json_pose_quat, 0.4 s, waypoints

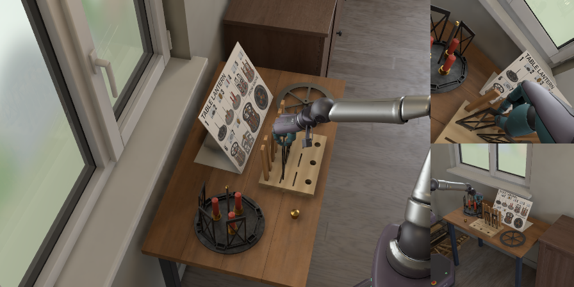R 496 -307 233, 2 -15 -99, 100 -2 2, 0, tips 15 39 124, 17 53 125, 7 45 63, -10 43 56, -22 42 51. Base. Camera 315 852 1631, 22 -60 -77, -96 -28 -5
{"arm": {"position": [0.496, -0.307, 0.233], "rotation": [0.059, 0.711, 0.699, -0.044], "gripper": 0.000, "thumb": [0.015, 0.039, 0.124], "index": [0.017, 0.053, 0.125], "middle": [0.007, 0.045, 0.063], "ring": [-0.010, 0.043, 0.056], "little": [-0.022, 0.042, 0.051]}, "base": [0.000, 0.000, 0.000]}

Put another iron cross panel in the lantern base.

{"arm": {"position": [0.526, -0.149, 0.233], "rotation": [0.066, 0.736, 0.673, -0.039], "thumb": [0.017, 0.050, 0.120], "index": [0.018, 0.042, 0.121]}}
